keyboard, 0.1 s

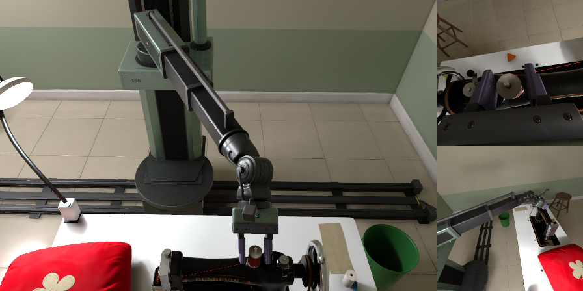R 79 673 357, -1 58 -81, -100 0 1, 42. Camera 907, 0 69 72, 100 0 0

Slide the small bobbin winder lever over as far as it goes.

> w4
